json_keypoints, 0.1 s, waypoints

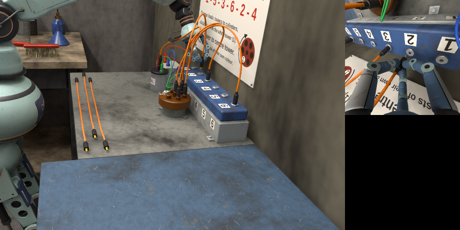R 727 44 177, 27 -47 -84, 57 78 -26, 10, tips 0 -15 145, 7 4 143, -13 9 146. Base. Camera 192 -1217 552, 30 86 -42, 95 -29 8
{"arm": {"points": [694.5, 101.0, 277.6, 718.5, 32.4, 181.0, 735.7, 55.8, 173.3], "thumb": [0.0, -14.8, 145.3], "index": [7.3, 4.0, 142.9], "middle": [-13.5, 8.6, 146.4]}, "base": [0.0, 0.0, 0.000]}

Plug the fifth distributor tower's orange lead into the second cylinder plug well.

{"arm": {"points": [694.2, 101.0, 274.9, 721.8, 37.2, 176.6, 733.2, 52.9, 171.6], "thumb": [0.0, -10.2, 143.1], "index": [7.4, 4.1, 142.9], "middle": [-7.5, 1.6, 142.5]}, "base": [-0.3, 0.4, 0.000]}
